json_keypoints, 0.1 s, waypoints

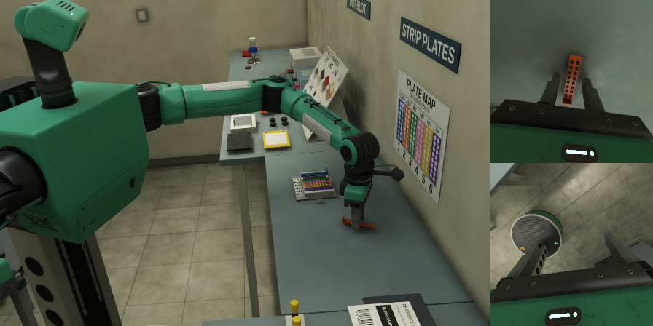R 351 -467 250, 0 0 -100, 0 -100 0, 110. L 667 296 21, 0 1 -100, -1 -100 -1, 38. Base. Camera 855 -670 694, -41 79 -45, 90 42 -9
{"right": {"points": [351.4, -467.4, 369.6, 351.2, -402.4, 249.6, 351.2, -532.4, 249.6]}, "left": {"points": [666.9, 295.2, 140.7, 666.9, 267.4, 20.4, 667.5, 325.4, 20.9]}, "base": [0.0, 0.0, 0.000]}

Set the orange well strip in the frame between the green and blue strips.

{"right": {"points": [351.4, -467.5, 369.5, 351.3, -402.6, 249.4, 351.3, -532.6, 249.5]}, "left": {"points": [667.4, 295.6, 141.6, 666.8, 280.1, 21.5, 667.2, 312.1, 21.6]}, "base": [0.5, 0.3, 0.000]}
